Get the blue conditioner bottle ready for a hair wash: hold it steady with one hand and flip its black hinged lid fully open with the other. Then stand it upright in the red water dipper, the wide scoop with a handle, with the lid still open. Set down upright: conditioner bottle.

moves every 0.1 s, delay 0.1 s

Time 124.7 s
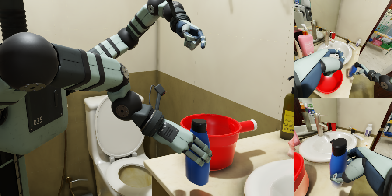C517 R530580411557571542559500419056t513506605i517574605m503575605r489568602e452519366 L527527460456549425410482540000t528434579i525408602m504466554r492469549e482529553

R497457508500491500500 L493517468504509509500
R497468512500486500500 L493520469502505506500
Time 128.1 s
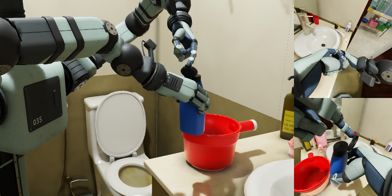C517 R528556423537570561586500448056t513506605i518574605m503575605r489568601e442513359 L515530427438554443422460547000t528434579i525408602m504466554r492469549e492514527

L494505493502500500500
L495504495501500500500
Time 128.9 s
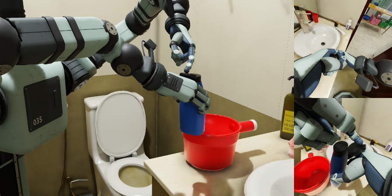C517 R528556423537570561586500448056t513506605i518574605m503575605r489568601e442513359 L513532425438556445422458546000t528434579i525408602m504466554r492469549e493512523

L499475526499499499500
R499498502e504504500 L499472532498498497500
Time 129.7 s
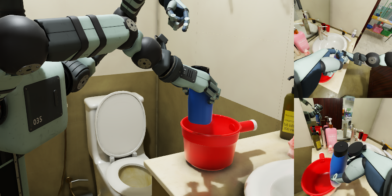C517 R537554438525572565593500464056t512506605i518574605m503575605r489568602e450514368 L515511455449557436414470541000t528434579i525408602m504466554r492469549e480510540

R521503537499487499500 L498483531498497495500
R520506536500487499500 L498486523498498496500
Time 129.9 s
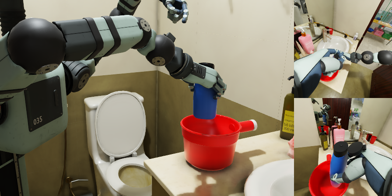C517 R542554447518572567597500474056t512506605i518574605m503575605r489568602e454516375 L515507463453558433412474539000t528434579i525408602m504466554r492469549e476510545

R517507530500489500500 L498492512
R513506522500492500500 L498497503
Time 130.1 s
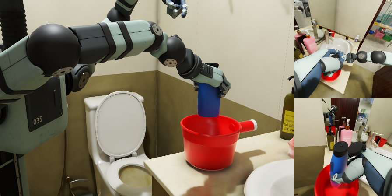C517 R546556455511573568599501484056t512506605i518574605m503575605r489568602e459518382 L515505468456558431411477538000t528434579i525408602m504466554r492469549e474510547

R506502512
Rt504533493
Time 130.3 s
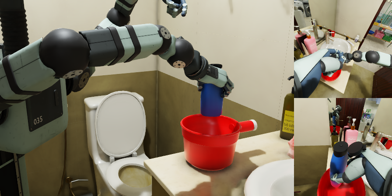C517 R549557459507573568599501489056t512506605i518574605m503575605r489568602e462521388 L515504468456558431411477538000t528434579i525408602m504466554r492469549e473510547

R497498499500500499500
hold
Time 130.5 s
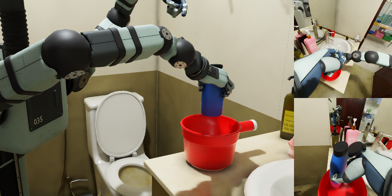C517 R549557459507573568599501489056t512506605i518574605m503575605r489568602e462521389 L515504468456558431411477538000t528434579i525408602m504466554r492469549e473510547

R499501499
R499512500 L499500500500499500500
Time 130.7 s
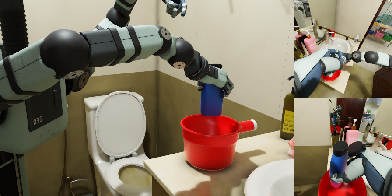C517 R549557459508573568599500489056t513506605i518574605m503575605r489568602e462521389 L515504468456558432411477538000t528434579i525408602m504466554r492469549e473510547

R498525501500501501500
R497538501499501501500e509521498
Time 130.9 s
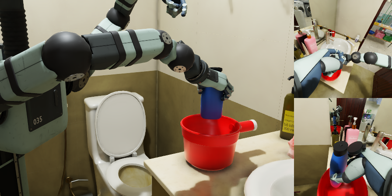C517 R549561460507573568599500489056t513506605i518574605m503575605r489568602e463522389 L515505468456558431410477537000t528434579i525408602m504466554r492469549e473510547

R497546502e510526498
R497548502499501501500e510526500
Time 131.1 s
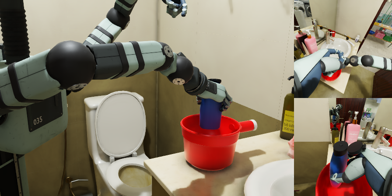C517 R549571460507574567599501488056t513506605i518574605m503575605r489568602e464526388 L515505468456558431410477537000t528434579i525408602m504466554r492469549e473510547

R497545502499501501500
R497535502
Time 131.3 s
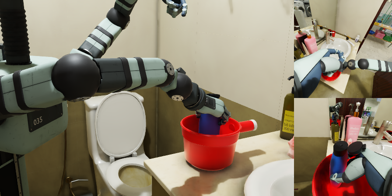C517 R549582461507574567599502487056t513506605i518574605m503575605r489568602e466532387 L515504468456558431410476537000t528434579i525408602m504466554r492469549e473510547

R498523501
R498511499
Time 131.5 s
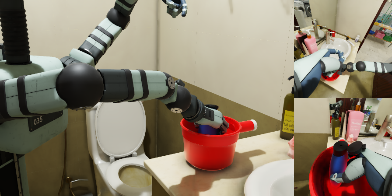C517 R548589461507574567599502487056t513506605i518574605m503575605r489568602e468536388 L515505468456558431410476537000t528434579i525408602m504466554r492469549e473510547

R498506499t502525497i499484499m500491499
R499502499t500509500i500495500m500497500
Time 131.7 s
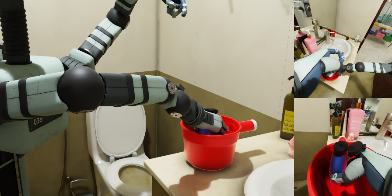C517 R548592461507574567599502487056t513506605i518574605m503575605r489568602e468538388 L515505468456558431410477537000t528434579i525408602m504466554r492469549e473510547

R499500499t500499500i500501500m500501500r500501500
hold
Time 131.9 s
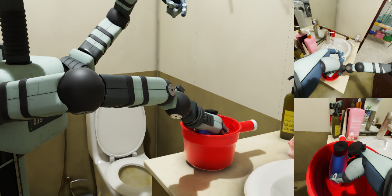C517 R548592461507574567599502487058t513504605i518575605m503575606r489568602e468539388 L515504468456558431410477537000t528434579i525408602m504466554r492469549e473510547

R498499499i500501500m500501500r500502500
Rt501500500i500501500m500501500r500502500
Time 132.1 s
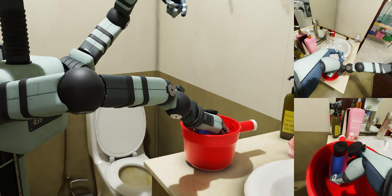C517 R548592461507574567599502487060t513503604i518576605m503576605r489569602e468539388 L515504468456558431410477537000t528434579i525408602m504466554r492469549e473510547

Rt500498500i500503500m500503500r500504500
Rt500493500i500507500m500506500r500509500
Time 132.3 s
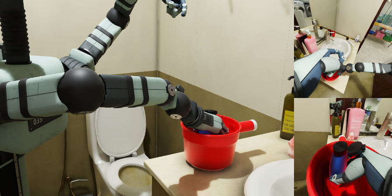C517 R548592461507574567599502487061t513503604i518577605m503577606r489570602e468539388 L515504468456558431410477537000t528434579i525408602m504466554r492469549e473510547

Rt500490500m500509500r500512500
Rt500491500i500507500m500510500r500513500
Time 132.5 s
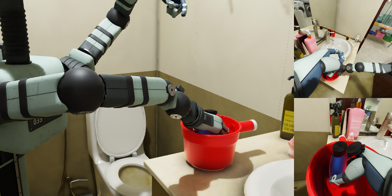C517 R548592461507574567599502487070t513499605i518581605m503581606r489575603e468539388 L515504468456558431410477537000t528434579i525408602m504466554r492469549e473510547

Rm500506500
Rt500499500i500503500m500502500 L498499499
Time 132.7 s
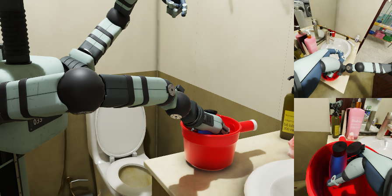C517 R548592461507574567599502487080t513493604i518586605m503587606r489584603e468539388 L515505468456558431410477537000t528434579i525408602m504466554r492469549e473510547

Ri499500500m500499500
Ri500499500m500498499
hold
Rm500499500
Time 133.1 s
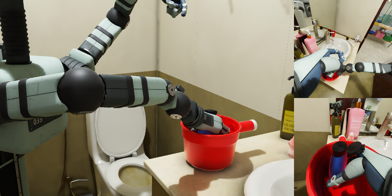C517 R548592461507574567599502487080t513492604i518586605m503587605r489586603e468539388 L515504468456558431410477537000t528434579i525408602m504466554r492469549e473510547

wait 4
R498499499
hold
hold
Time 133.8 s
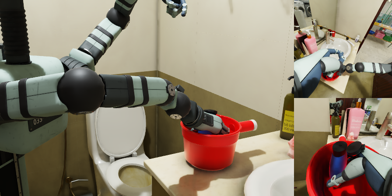C517 R548592461507574567599502487080t513492604i518586605m503586605r489586603e468539388 L515504468456558431410477537000t528434579i525408602m504466554r492469549e473510547

R498493494
R497486488
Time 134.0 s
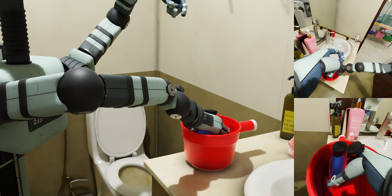C517 R548592461507574567599502487080t513492604i518586605m503586605r489586603e468539387 L515504468456558431410477537000t528434579i525408602m504466554r492469549e473510547

R496477482
R496470477t500499500i500502500m500501500r500502500
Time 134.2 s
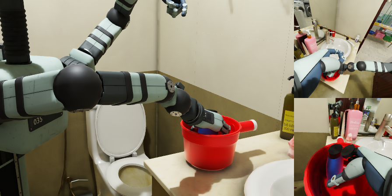C517 R548588458507574567599502487080t513492604i518586605m503586605r489586603e467537385 L515504468456558431410477537000t528434579i525408602m504466554r492469549e473510547

R496464474499500500500
R496460473
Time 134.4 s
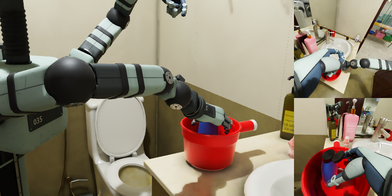C517 R547581452507574566599502487080t513492604i518587605m503587605r489587603e465533382 L515504468456558431410477537000t528434579i525408602m504466554r492469549e473510547

R496457474t500499500i500501500m500502500r500502500
R496457475t500498500
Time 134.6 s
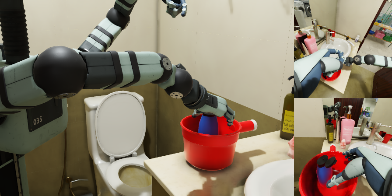C517 R547572447507575566599502487080t513491604i518588605m503587605r489588603e462527378 L515504468456558431410477537000t528434579i525408602m504466554r492469549e473510547

R496463478i500501500m500502500r500502500
R497471483e492492494
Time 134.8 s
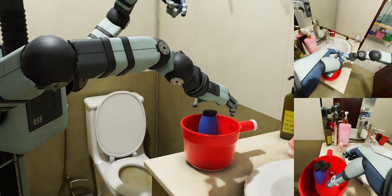C517 R546563441507575566599502487080t513490603i518588605m503588605r489589603e459523375 L515504468456558431410477537000t528434579i525408602m504466554r492469549e473510547

R498484490
Ri500501500
